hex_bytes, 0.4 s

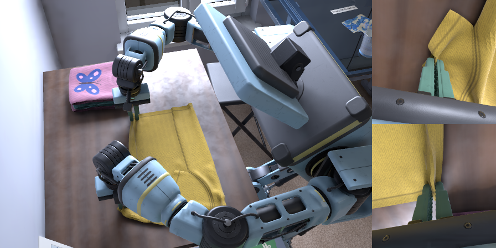R -168 970 863, -1 100 -1, -97 -1 -24, 7. L -172 970 541, 0 100 0, 97 0 23, 3. Base. Camera 985, 0 76 65, 100 0 0

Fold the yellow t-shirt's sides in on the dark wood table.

8077F57E7800800800ED48018087BA8097F47F3FD6800800800
